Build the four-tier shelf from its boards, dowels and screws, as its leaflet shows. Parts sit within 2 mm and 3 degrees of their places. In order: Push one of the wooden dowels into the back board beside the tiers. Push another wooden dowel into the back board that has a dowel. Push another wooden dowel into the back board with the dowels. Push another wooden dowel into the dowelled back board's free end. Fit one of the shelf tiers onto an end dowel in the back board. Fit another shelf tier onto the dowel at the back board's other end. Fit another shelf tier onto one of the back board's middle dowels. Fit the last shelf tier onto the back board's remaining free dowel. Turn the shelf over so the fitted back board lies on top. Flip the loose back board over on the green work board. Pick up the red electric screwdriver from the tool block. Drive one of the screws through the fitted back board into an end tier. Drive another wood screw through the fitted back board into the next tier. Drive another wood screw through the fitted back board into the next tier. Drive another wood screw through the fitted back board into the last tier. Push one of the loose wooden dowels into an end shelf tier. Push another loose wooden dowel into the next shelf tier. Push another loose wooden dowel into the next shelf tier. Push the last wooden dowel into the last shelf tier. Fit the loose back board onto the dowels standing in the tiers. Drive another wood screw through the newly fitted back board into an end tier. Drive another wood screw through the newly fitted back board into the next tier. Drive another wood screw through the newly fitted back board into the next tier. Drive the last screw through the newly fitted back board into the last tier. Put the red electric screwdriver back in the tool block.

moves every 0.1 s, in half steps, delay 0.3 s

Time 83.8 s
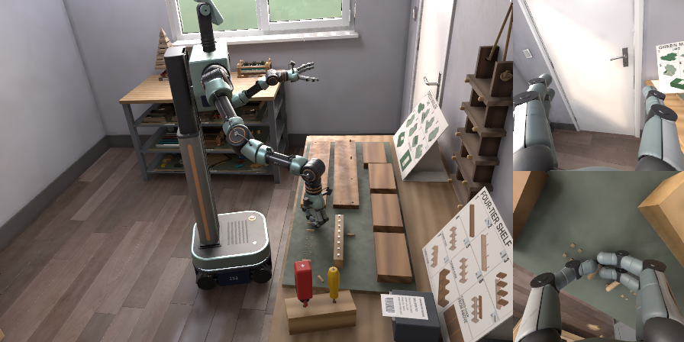C531 R532745550500600499557500418000t500490630i512505630m488507632e468673596 L563677798600498504505524403126t500575645i512426647m488426647e434713801

hold
Rt500506497i500497499m500494497
hold
Ri500498499m500493497
Ri500498499
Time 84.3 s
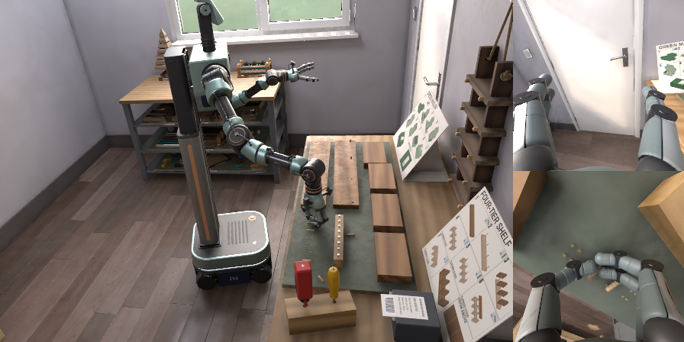C531 R532745550500600500557500418000t500491629i512503629m488507630e468673596 L563677798600498504505524403126t500575645i512426647m488426647e434713801

R497486503
R497470503
R497460500
R497460500
R497470503
hold
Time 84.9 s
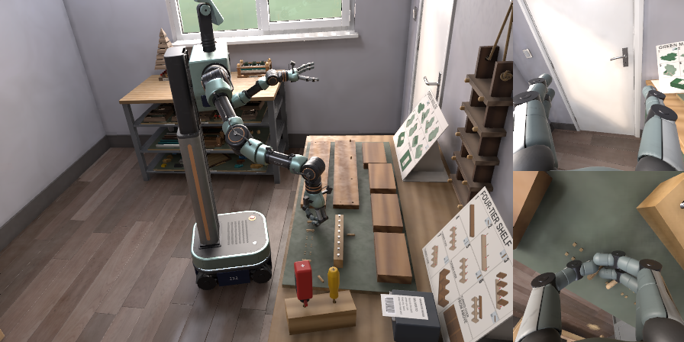C531 R532742550500600499557500418000t500492629i512502628m488507631e466671595 L563677798600498504505524403126t500575645i512426647m488426647e434713801

hold
hold
B502497495
B507490482
B514479463
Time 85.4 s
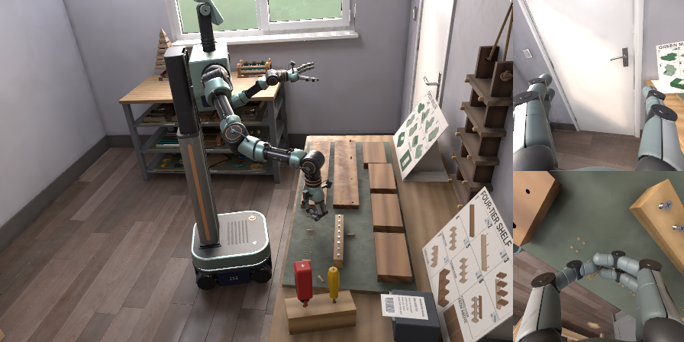C531 R532738550500600500557500418000t500492629i512502628m488507631e465670593 L563677798600498504505524403126t500575645i512426647m488426647e434713801

B520469448
B523462438
B524461436
B521466442
B516475457
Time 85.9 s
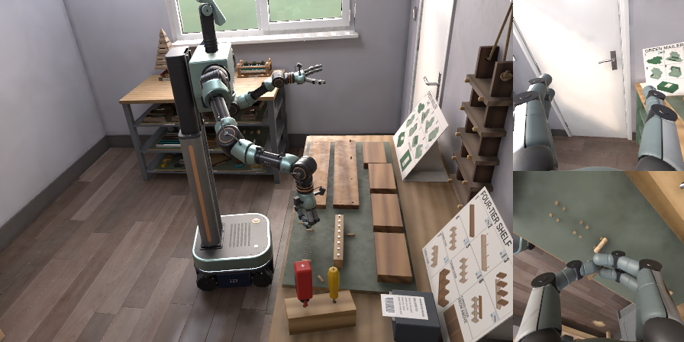C531 R518737531500600499547499412000t500492629i512502628m488507631e456670578 L577677773600498493494523403126t500575645i512426647m488426647e452713788

R495488509m500492496 B508487476
hold
hold
hold
hold
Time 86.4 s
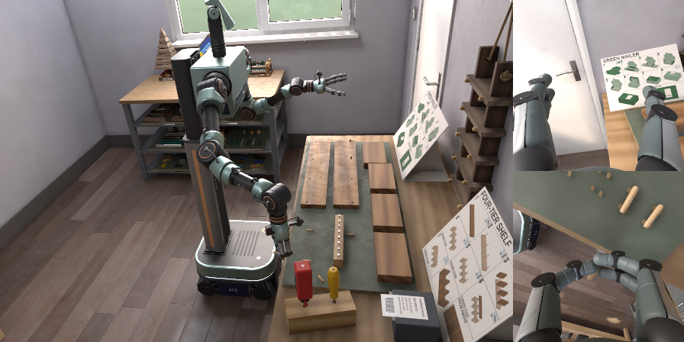C531 R497738503500600500533500406000t500492629i512502628m488507631e443669563 L593677733598499478479524405126t500575645i512426647m488426647e468713773

hold
hold
hold
hold
hold
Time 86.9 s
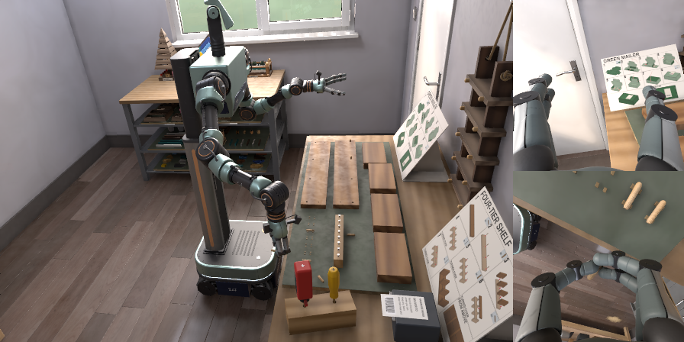C531 R497738505500600500533500406000t500492629i512502628m488507631e444670564 L592677735598498478479524405126t500575645i512426647m488426647e468713773

hold
R517498517501498496500
R537496537504496490500
R555494561505494485500
R566494576506494481500
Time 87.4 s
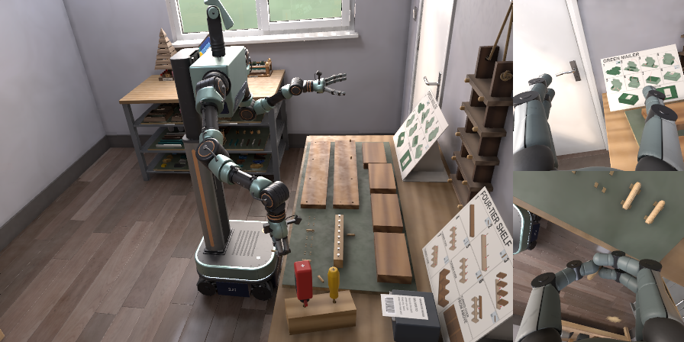C531 R497737505500600500533500406000t500492629i512502628m488507631e444670564 L592677735598498478479524405126t500575645i512426647m488426647e468713773

R574494588507492477500
R578492594505492476500
R579492595504492471500
R579492595502492470500
R576490595503492469500
